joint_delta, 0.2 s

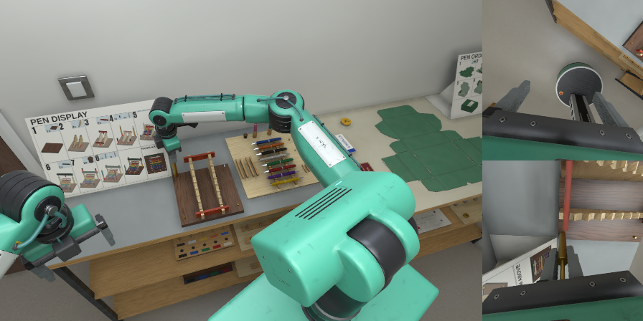R joints 97 14 -104 63 102 -82 147, 727 -69 127, 0 0 -100, -99 16 0, 15. L joints 121 62 -91 123 -63 104 -116, 426 283 331, 0 0 -100, 0 -100 0, 110. Torso joints 600. Camera 45 200 915, 50 -44 -75, -63 -78 4

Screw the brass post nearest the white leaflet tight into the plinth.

R509499485502513512670515
